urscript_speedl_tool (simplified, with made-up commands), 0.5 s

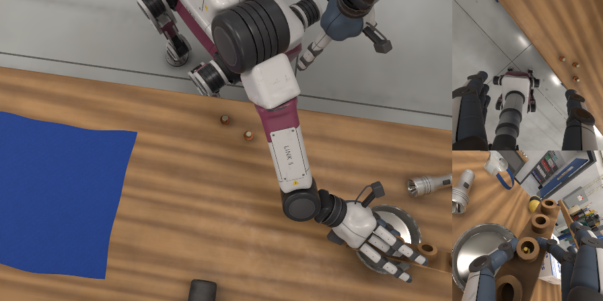R 349 951 30, 88 33 -35, 3 -76 -65, 25, tips 0 -23 144, 23 77 145, 0 20 145, -23 77 145. L 218 853 412, 0 100 0, -80 0 -60, 126, tips 0 76 145, 23 -74 147, 0 -74 147, -23 -74 147. Camera 1918, 1 98 22, 100 -1 0

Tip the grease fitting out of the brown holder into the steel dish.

right: speedl(in_tool([0.004, 0.002, 0.016, 0.01, 0.04, -0.05]), a=5)
right: rq_move(235)
right: set_thumb([0.000, 0.000, 0.000])
right: set_index([0.000, 0.000, 0.000])
right: set_middle([0.000, 0.000, 0.000])
right: set_ring([0.000, 0.000, 0.000])
left: speedl(in_tool([0.000, 0.000, 0.000, 0.00, 0.00, 0.00]), a=5)
left: rq_move(0)
left: set_thumb([0.000, 0.000, 0.000])
left: set_index([0.000, 0.000, 0.000])
left: set_middle([0.000, 0.000, 0.000])
left: set_ring([0.000, 0.000, 0.000])
